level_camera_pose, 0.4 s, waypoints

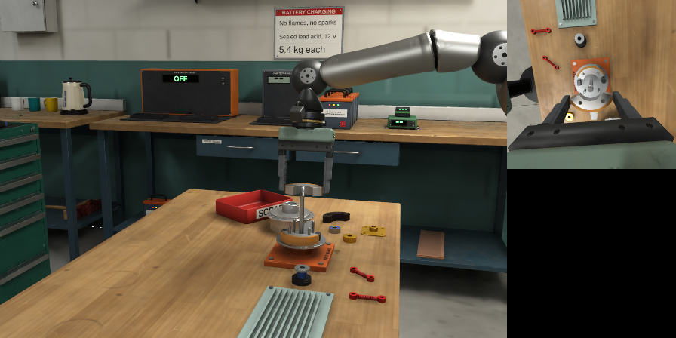R 105 260 1065, -5 98 -17, -97 0 26, 80. Camera 406, 0 21 98, 100 0 0
R526565516495598483403500526080

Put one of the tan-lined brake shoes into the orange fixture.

R526576516495598483404499526070
